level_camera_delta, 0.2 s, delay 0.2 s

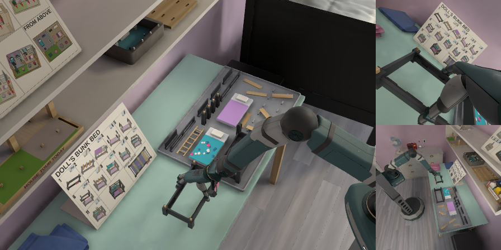R 6 1389 884, -4 100 -6, -88 0 48, 96, tips 16 -15 122, 22 112 121, 4 110 125. Base. Camera 1508, -1 75 66, 100 1 0

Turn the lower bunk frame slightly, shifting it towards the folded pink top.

R500499500500500500499t496531503i498466507m501476502 B500500501
